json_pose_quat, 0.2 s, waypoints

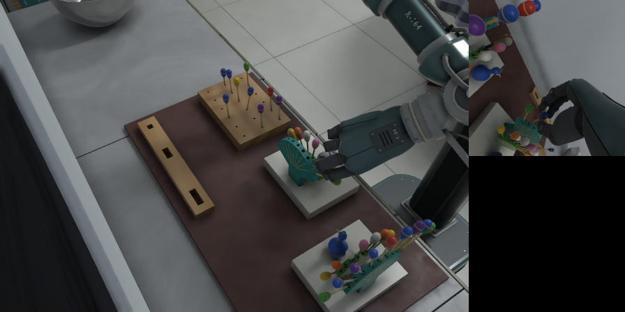R 555 32 1041, 7 -59 -81, 100 4 6, 12, tips 15 35 124, 26 63 125, 6 61 125, -10 42 57, -22 41 51. Base. Camera 905 302 1585, -32 -53 -79, -85 53 0
{"arm": {"position": [0.555, 0.032, 1.041], "rotation": [0.241, 0.665, 0.679, -0.195], "gripper": 0.012, "thumb": [0.015, 0.035, 0.124], "index": [0.026, 0.063, 0.125], "middle": [0.006, 0.061, 0.125], "ring": [-0.010, 0.042, 0.057], "little": [-0.022, 0.041, 0.051]}, "base": [0.000, 0.000, 0.000]}

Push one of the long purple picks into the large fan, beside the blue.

{"arm": {"position": [0.556, 0.038, 1.047], "gripper": 0.018, "thumb": [0.015, 0.030, 0.125], "index": [0.025, 0.064, 0.125], "middle": [0.006, 0.063, 0.125], "ring": [-0.010, 0.042, 0.061], "little": [-0.022, 0.040, 0.055]}}
